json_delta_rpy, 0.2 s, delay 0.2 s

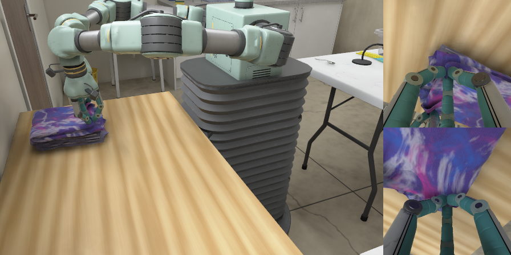R 589 -69 85, 2 15 -99, -8 -98 -15, 2, tips 0 -8 146, 7 3 146, -10 6 147. L 578 69 86, -9 -9 -99, 63 76 -13, 4, tips 0 9 147, 8 -5 147, -10 -4 147. Base. Camera 582 949 509, -31 -82 -49, -93 36 0

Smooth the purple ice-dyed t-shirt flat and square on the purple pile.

{"right": {"position": {"x": -4.4, "y": -0.1, "z": 1.3}, "grip": 0.00}, "left": {"position": {"x": -4.0, "y": -0.3, "z": 0.4}, "grip": 0.00}}
